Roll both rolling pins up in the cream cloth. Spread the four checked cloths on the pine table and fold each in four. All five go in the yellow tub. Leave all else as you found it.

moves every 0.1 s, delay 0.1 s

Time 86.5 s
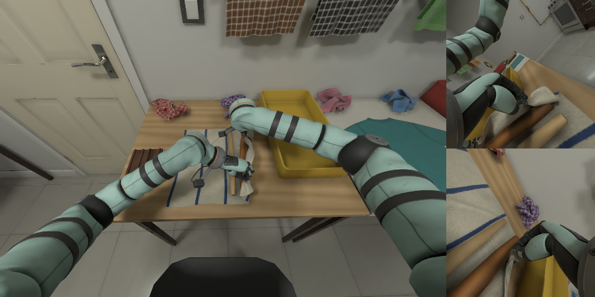C551 R518620362526597500492502600000t513540602i516545605m504544605e573573300 L514620313532595500405532500000t511462602i517453605m503454603e418605279 E500543

R484501498500500492500 L485501499500500491500
R484501499500500493500 L485502499500500491500
R484502499501500494500 L486504499500500491500
R484504498501500494500 L487505499500500491500
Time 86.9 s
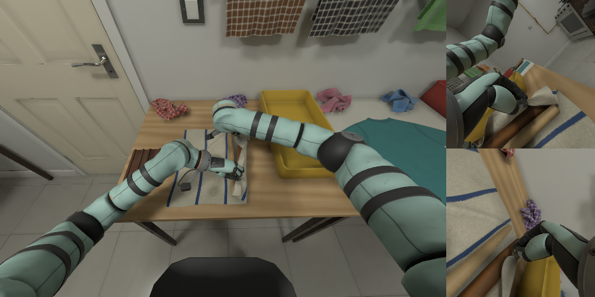C551 R511621362537593499493504600000t512540602i516545605m504544605e562572302 L508620313545589500411545500000t511462602i517453605m503454603e413610271 E500543

R485505498500500493500 L488506499500500492500
R488505499500500495500 L490506499500500494500
R492503499500500497500 L493504499500500496500
L497501499500500498500
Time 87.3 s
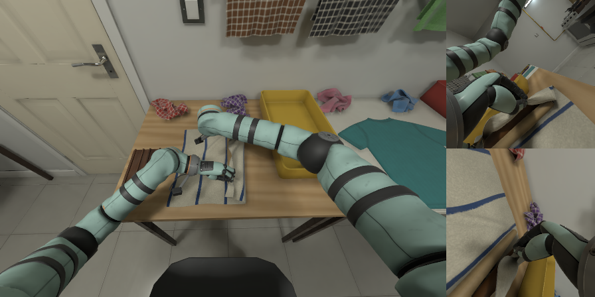C551 R505623362545589499493504600000t512540602i516545605m504544605e551573302 L502623313556583500417556500000t511462602i517453605m503454603e410613264 E500543

hold
R501498499501500500500
hold
hold
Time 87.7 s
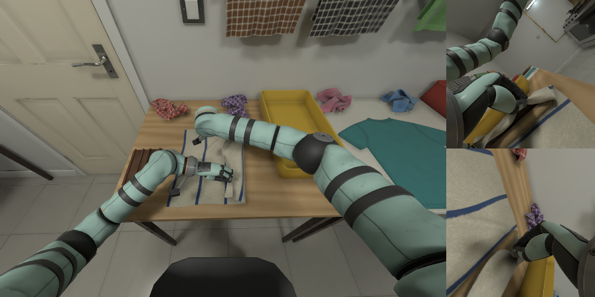C551 R503624362547588500493504600000t512540602i516545605m504544605e549573302 L501624313557582499418557500000t511462602i517453605m503454603e410614263 E500543

hold
R502499498 L502499499
hold
hold
hold
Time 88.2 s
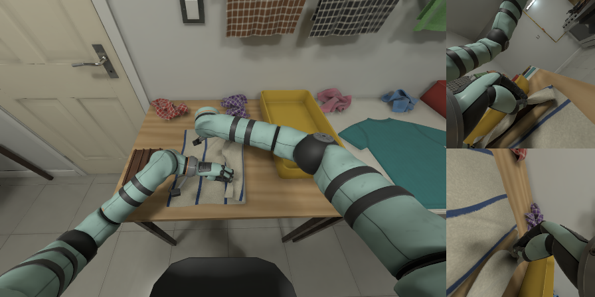C551 R504624362547588500493504600000t512540602i516545605m504544605e550573302 L502624313557582499418557500000t511462602i517453605m503454603e410614263 E500543

R499500499 L499500499
R497502500 L497502498
R495503500 L495504499
R494504499 L494506499
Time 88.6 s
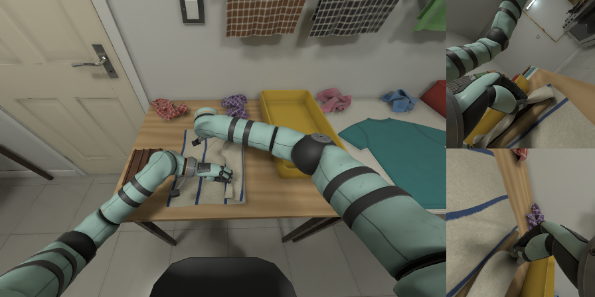C551 R503625362547588500493504600000t512540602i516545605m504544605e548573302 L501625313557582500418557500000t511462602i517453605m503454603e410614262 E500543

R493505499 L494506499
R494505499 L494505499
R495503499 L496504499
R497502499 L497503499
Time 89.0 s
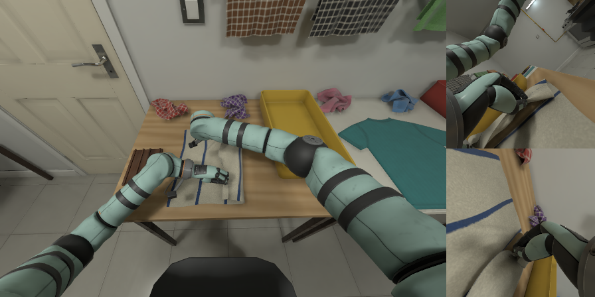C551 R500628362547588500493504600000t512540602i516545605m504544605e544574301 L498628313557582500418557500000t511462602i517453605m503454603e409615260 E500543

R499500499
hold
hold
hold
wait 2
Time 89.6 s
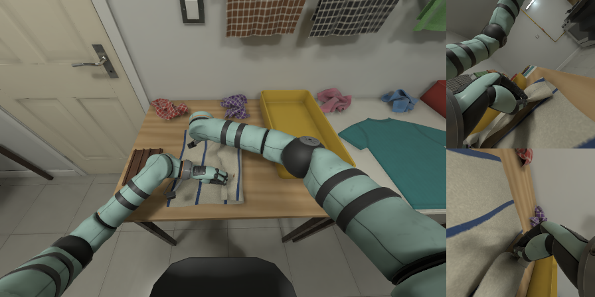C551 R499628362547588500493504600000t512540602i516545605m504544605e543574300 L497629313557582499418557500000t511462602i517453605m503454603e408615260 E500543

Rt502511495i500489495m500496497 Lt503490496i500510496m500502500
Rt501500499i501498498m500503499 Lt503500500i501502499m500497501
Rt500487502i501509500m500510500 Lt502512502i501494500m500492501
Rt501483502i501512500m500512501 Lt501516502i501491500m500490501
Rm500510501 Lt501516502i500490501m500492501
Lt500509501i500494501
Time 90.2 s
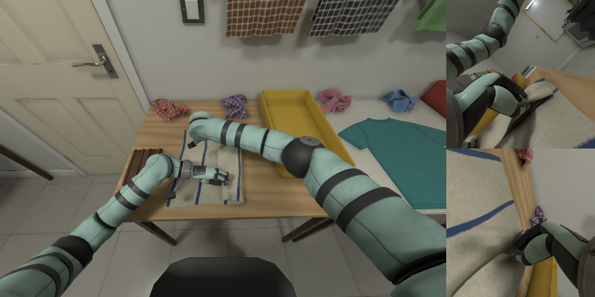C551 R499628362547588500493504600013t513528604i518553605m503553605e543574300 L497629313557582499418557500014t513473604i518447605m503446605e408615260 E500543

Lt500503500
hold
hold
Li500501500
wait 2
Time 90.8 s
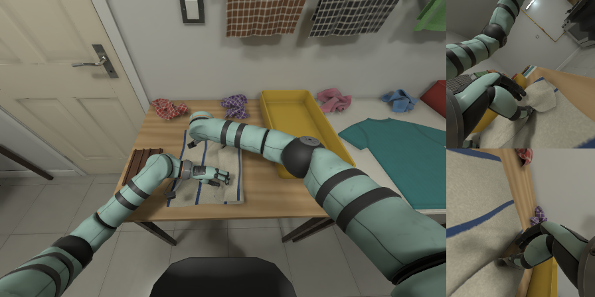C551 R499628362547588500493504600021t513523604i518557605m503557605e543574300 L497629313557582499418557500022t513478604i518443606m503443605e408615260 E500543

R499496499t500499500 L499497499i500499500
R496494499t500498500i500501500m500501500 L497494499t500501501m500499500
R495491498 L495492498
R495489498t500498500i500502500m500502500e494492501 L494490499t500502500i500498500m500498500
R497488499 L494490499
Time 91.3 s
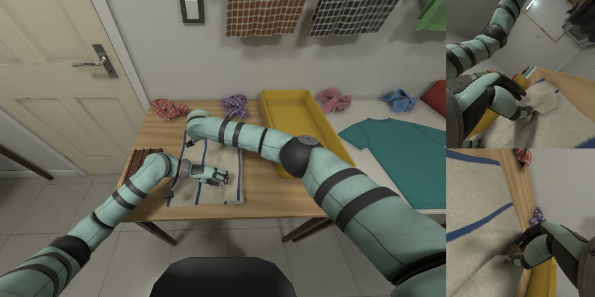C551 R497626362547588500493504600023t513521604i518557605m503557605e542574300 L496627313557582499418557500024t513479605i518443606m503442605e407614260 E500543

R499488499t500498500i500502500m500502500 L494491499t500502500i500498500m500498500
R501488498499499500500 L493492499
R503487498499499501500t500498500i500502500m500502500 L493491499500500501500t500502500i500498500m500498500
R505487496500498502500 L494492499500500502500
